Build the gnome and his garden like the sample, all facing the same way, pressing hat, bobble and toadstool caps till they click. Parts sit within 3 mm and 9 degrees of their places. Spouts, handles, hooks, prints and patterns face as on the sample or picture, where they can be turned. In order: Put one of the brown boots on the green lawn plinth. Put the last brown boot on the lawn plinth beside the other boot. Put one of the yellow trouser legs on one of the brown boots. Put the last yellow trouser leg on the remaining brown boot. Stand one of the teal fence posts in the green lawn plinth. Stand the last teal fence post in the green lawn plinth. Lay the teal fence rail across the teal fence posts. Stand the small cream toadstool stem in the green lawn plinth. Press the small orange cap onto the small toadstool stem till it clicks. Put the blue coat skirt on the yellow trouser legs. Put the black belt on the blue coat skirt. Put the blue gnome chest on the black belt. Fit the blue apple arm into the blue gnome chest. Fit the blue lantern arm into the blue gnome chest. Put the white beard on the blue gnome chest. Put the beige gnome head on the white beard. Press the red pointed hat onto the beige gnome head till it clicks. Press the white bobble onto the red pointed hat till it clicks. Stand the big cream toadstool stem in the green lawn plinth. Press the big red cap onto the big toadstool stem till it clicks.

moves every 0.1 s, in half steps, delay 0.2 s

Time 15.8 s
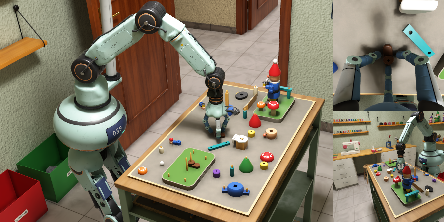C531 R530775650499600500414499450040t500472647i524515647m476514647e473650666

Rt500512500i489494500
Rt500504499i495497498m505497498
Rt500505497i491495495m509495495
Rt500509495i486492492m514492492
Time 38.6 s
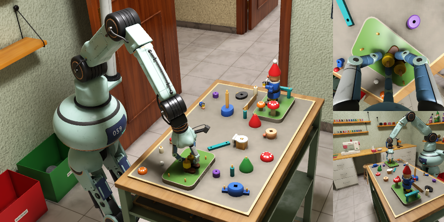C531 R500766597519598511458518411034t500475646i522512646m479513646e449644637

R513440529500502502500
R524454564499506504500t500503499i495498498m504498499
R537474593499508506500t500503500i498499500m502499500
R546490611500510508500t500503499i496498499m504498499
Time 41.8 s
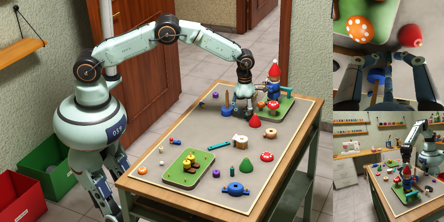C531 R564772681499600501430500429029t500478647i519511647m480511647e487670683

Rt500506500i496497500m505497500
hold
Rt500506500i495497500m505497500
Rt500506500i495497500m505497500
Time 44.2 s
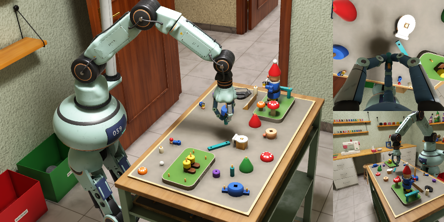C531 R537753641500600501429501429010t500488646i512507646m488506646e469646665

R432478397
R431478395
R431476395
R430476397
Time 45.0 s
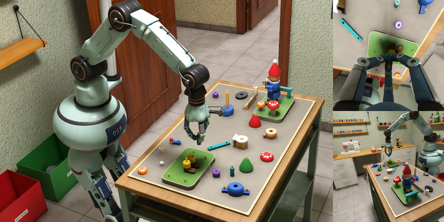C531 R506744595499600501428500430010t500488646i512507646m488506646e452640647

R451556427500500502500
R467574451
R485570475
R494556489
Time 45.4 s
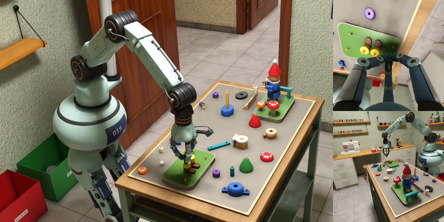C531 R494752577498600502428500431010t500488646i512507646m488506646e449646636

R498530498
hold
hold
hold
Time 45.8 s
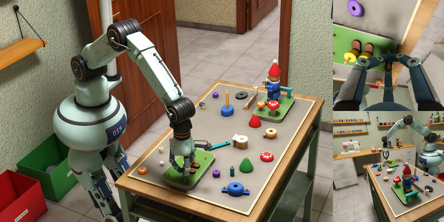C531 R493762574498600501428499431010t500488646i512507646m488506646e450652631

hold
R500504500
R502506500
R502510500
R500510500
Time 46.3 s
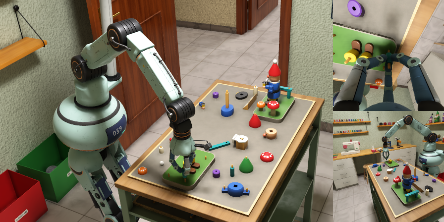C531 R493762574498600501428499431010t500488646i512507646m488506646e450652631

R500512500
R500510500
R500510500
R500512500
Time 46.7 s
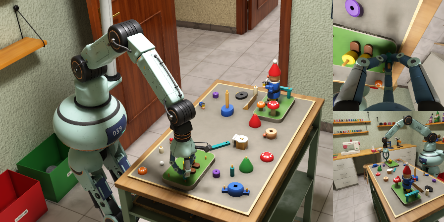C531 R493765574498600501428499431010t500488646i512507646m488506646e451653630

R500512500
R500512500
R500512502
hold
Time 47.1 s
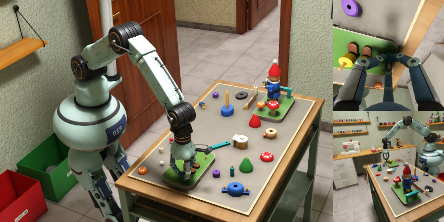C531 R493767574498600501428499431010t500488646i512507646m488506646e451654629

hold
R500504500
hold
Rt500508497i489493494m511494494
R500502500t500503499i496497498m504498498
R500500500t500499500i501500500m499500500
Rt500497500i503502500m498501500
Rt500496500i503502500m497502500
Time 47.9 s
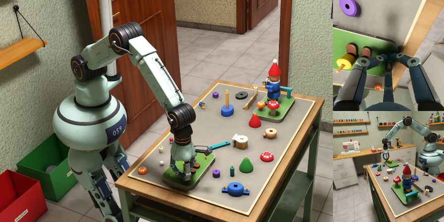C531 R493768574498600501428499431011t500488647i512507646m488507646e452655629

hold
Ri501500500
Rt500499500
Rt500499500
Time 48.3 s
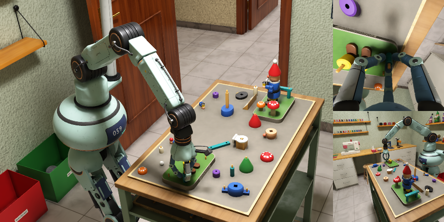C531 R493768574498600501428499431019t500483647i516509646m485509647e452655629

R500496500
R500476500i500501500
R502452500
R516438503
R537436507t500495500i504502500m496502500
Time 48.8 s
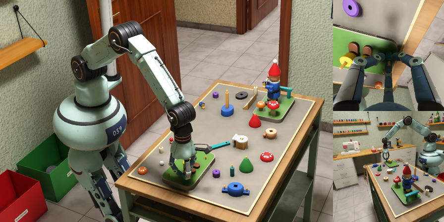C531 R493765574498600501428499431020t500482647i516509646m485509647e451654630

R573452514i504502500
R604468520500498500500
R622486524m498501500
R624500524500498498500
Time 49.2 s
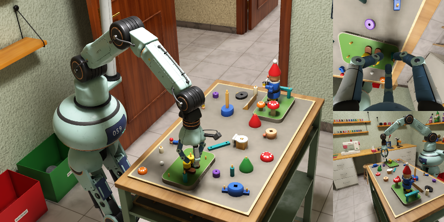C531 R505753577498600501428499431027t500478647i519511646m482510647e453651634

R614516522
R600528519
R567540513499500496500
R535544507
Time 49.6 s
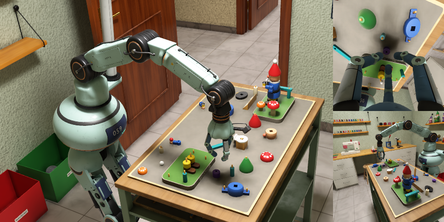C531 R530753582498600501429499430029t500477647i520511647m480511647e466666635

R514528503
R504510501
hold
hold
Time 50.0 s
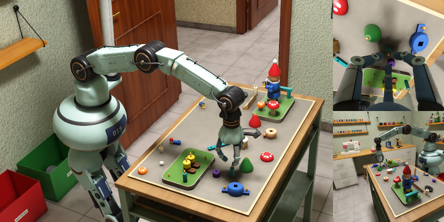C531 R537761583499600501429500429029t500477647i520511647m480511647e471677635

R500520498500498500500
R498542498
R498546500
R500540500
R500530500
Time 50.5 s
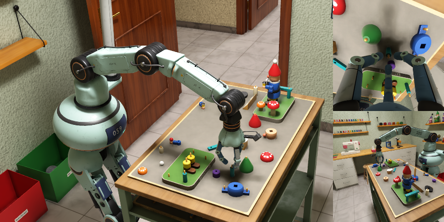C531 R537765583500600501430500429029t500477647i520511647m480511647e472679635

R500524500
R500514500
hold
hold
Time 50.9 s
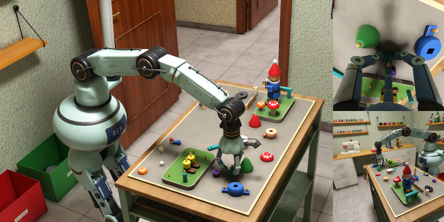C531 R537772583499600501430500429029t500477647i520511647m480511647e473683634

Rt500505500i496498500m505498500
hold
Rt500505500i496498500m505497500
Rt500505500i496497500m505497500
Rt500505500i496497500m505497500
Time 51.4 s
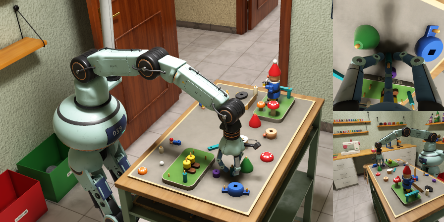C531 R537773583500600500430500429023t500481647i517510647m483510647e473683634

Rt500505500i496497500m505497500
Ri497499500m503498500
Rt500504498i494497497m506497497
Rt500508495i489494493m511494493
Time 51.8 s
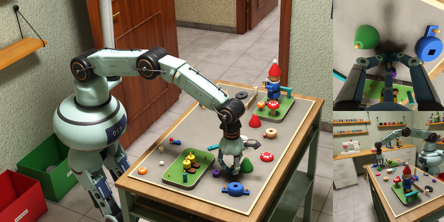C531 R537773583500600500430500429013t500486647i514508647m488507647e473683634

Rt500511494i486492491m515491490
Rm514492491
Rt500510495m513492492
hold
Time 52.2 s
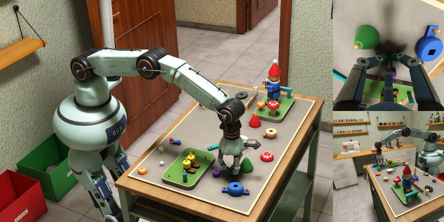C531 R537773583500600500430500429010t500487646i513507646m489507647e473683634

hold
R500476500
R496448497
R486420497
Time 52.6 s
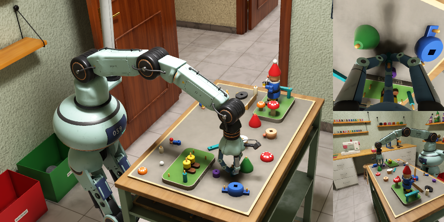C531 R537772583499600501430500429010t500487646i513506646m489507646e473683634

R469404500
R445406502
R418420501
R398444499502502500500
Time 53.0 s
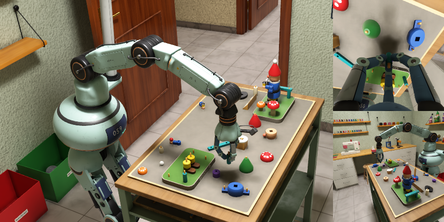C531 R532754583500600500430500429010t500487646i513506646m489507646e469671635

R386468500
R378488499
R378502499
R382520500502502502500
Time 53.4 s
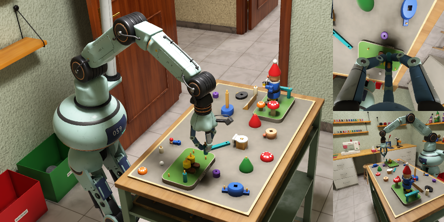C531 R510744583501600501429501430010t500487646i513506646m489507646e456649638

R390534501
R410552501i486494493m512491492
R433564499
R462562499
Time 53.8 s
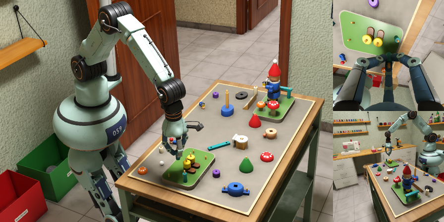C531 R485749583500600501428501430010t500487646i513506646m489507646e443639640

R484548499
R496526499
R500510502
hold
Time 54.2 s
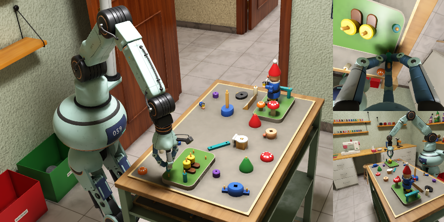C531 R478761582500600502428501430010t500487646i513507646m489506646e442641636

hold
hold
R502504500498502498500
R502508502
R500510502
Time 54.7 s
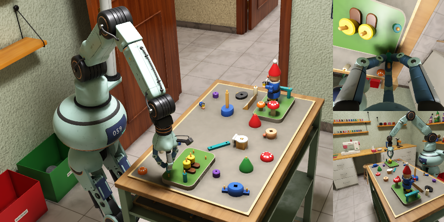C531 R478762583500600501428501430010t500487646i513507646m489506646e442641635

R500512502500502500500
R500512500
R500512500
R500512500
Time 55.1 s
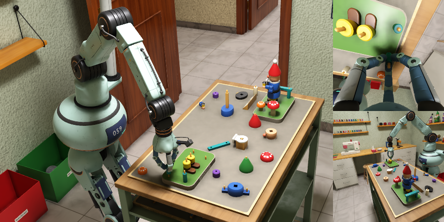C531 R478764583501600501427501432010t500487646i513507646m489506646e443642635

R500512500
R500510500
R500510500
R500510500
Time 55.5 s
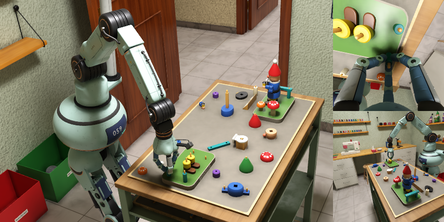C531 R478767583501600501427501432010t500487646i512507646m489506646e444643634

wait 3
R500500500t500506497i493497496m507495496
R500498500t500501500i499500500m501499500
R500498500500502500500t500498500i502501500m498501500
Rt500496500i503502500m497502500
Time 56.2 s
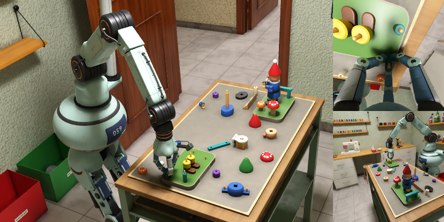C531 R478768583501600501427501432011t500487646i513507646m489507647e444644633

hold
Rm498501500
Rt500499500m498501500
Rt500499500
R500498500i499500500m499500500
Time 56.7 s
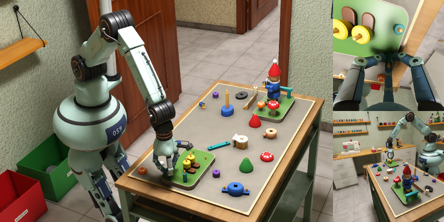C531 R478768583501600501427501432019t500483647i516509646m485509647e444644633

R500482500
R500464500
R496450501
R491448506t500494500i505503500m495503500
R486458510t500490500i509505500m492505500
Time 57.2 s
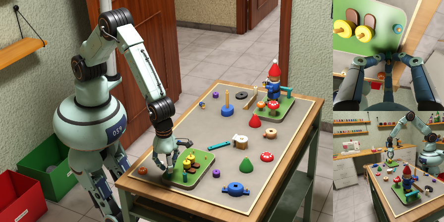C531 R478764583501600500427501432020t500482647i515509646m484509647e443642635

R484472511t500492500
R491488506
R498496502
R500500500
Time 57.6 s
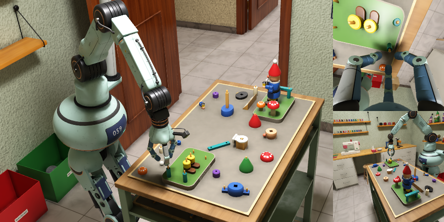C531 R475755585501600500427501432035t500474647i522513646m478513647e439636639

hold
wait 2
Rt500497501i502501501m497502501
Rt500484504i513508504m486508504
Rt500465504i530517504m470518504
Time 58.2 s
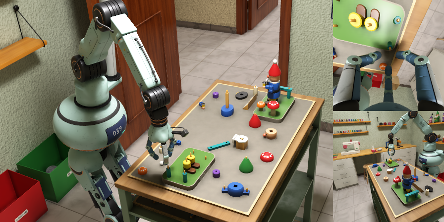C531 R475754585501600501427501432039t500473647i524514646m476514647e439636640

Rt500458501i536521501m461523500
Rt500464496i534519496m467519496
Rt500479495
Rt500490497
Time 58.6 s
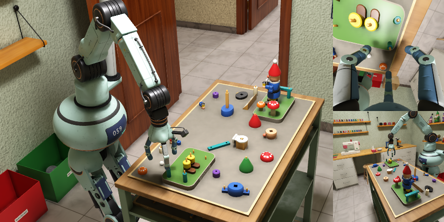C531 R475754585501600501427501432103t500439651i550529651m449530652e439636640

hold
hold
hold
R507488505500498500500t500513500i490494500m510494499
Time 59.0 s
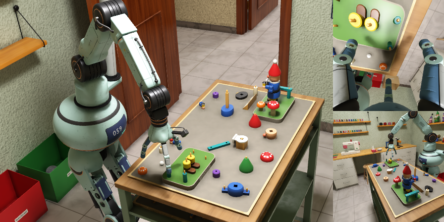C531 R475754585501600501427501432142t500418647i571540647m430541647e439636640

R517476516
R535476531t500510499i491495499m508495499
R551486544500498500500t500506499i491495499m509495499
R563496553500496500500t500506500i490495500m510494500
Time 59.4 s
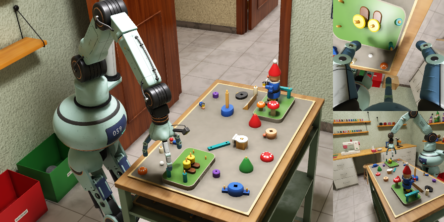C531 R477751587501600501427501431125t500429647i561535647m439535647e439634643

R570500558500496500500t500506500i490494500m511494500
R572506561500496500500t500506500i489494500m511494500
R570510560500496500500t500507500i490494500m511494500
R571512563500496500500t500508500i490494500m511494499
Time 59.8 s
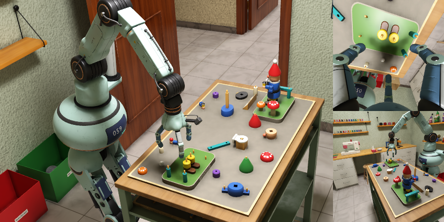C531 R489750598500600500429500430105t500436647i552530647m449529647e443634647

R572514561500494498500t500509500i490494495m510494494
R572518561502494498500t500509500i490494492m510494491
R570520560502496500500t500509500i488493487m511493488
R568526558500496500500t500511495i490494490m509495491
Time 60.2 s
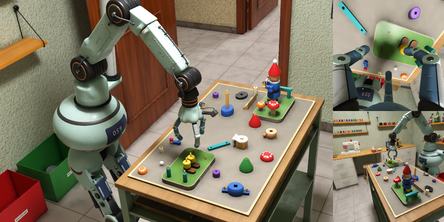C531 R504753611500600500431500427079t500446647i539522645m463522645e451636652

R565534555500496498500t500512491i496498494m503498495
R559544552500496498500t500512489i497499498m502499499
R552550545500496500500t500512492i499500500
R540556534500496500500t500506500i496498499m504498499
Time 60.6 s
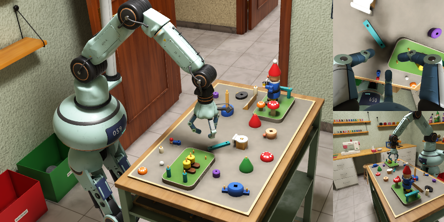C531 R519758624500600500433500425051t500460642i526515633m474515633e461642656

R526554521t500496504i499499500m501499500
R512546511500498498500t500498499
R505534505t500502495
R502518502t500505495
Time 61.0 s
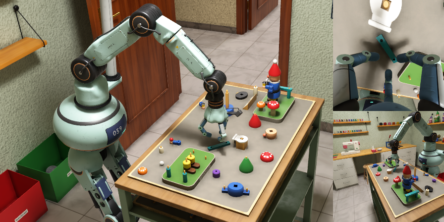C531 R528770631499600500435499424042t500468638i524514632m476514632e469650658

R500508500t500500498i499499499m502499499
Rt500502499i495497498m505497498
Ri500500501m500501500
R500500500i502501501
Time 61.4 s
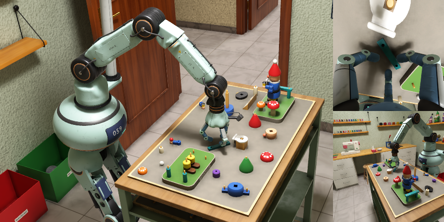C531 R529775632500600500436500423041t500470633i524514632m476514632e471653657

R500510500m497502501
R502520500
R502524500
R500522500502500500500
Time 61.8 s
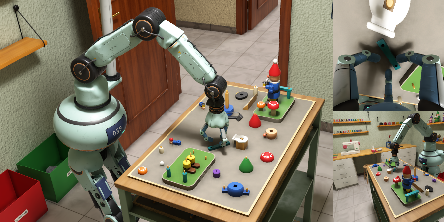C531 R529776632500600500436500423040t500472632i524514632m476514632e471654657

R500518500
R500512500
hold
hold
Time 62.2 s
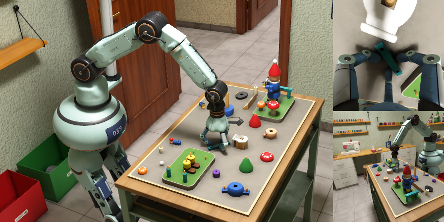C531 R529780632500600501436501423040t500472632i525514633m476514632e473657656

Rt500507500i495497500m505497500
R500502500t500513500i490494500m510494500
Ri490494500m510494500
Rt500509500i490495500m509494500
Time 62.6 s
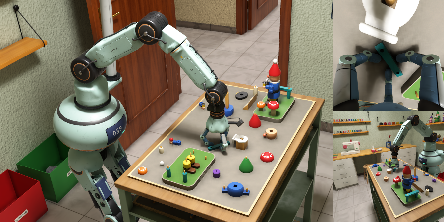C531 R529781632500600501436501423034t500476632i522513633m478513633e473657656

Rt500496499i498499498m501500498
Rt500497498i496498496m502500497
Ri496497495m501502497
Rt500504499i494496497m504500499
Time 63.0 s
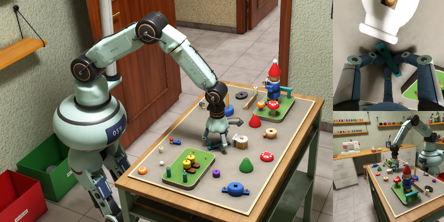C531 R529781632500600501436501423021t500481632i517510633m485508632e473657656

Rt500504499i494497498m505499499
Rt500503499
hold
R500494500
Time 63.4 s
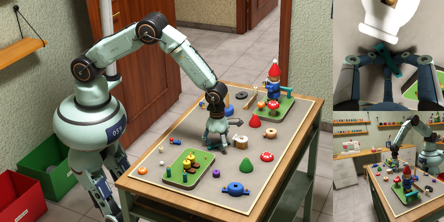C531 R529781632500600501436501423019t500482632i517509633m485507631e474657656

R500472500
R498446498
R490424490
R480414476
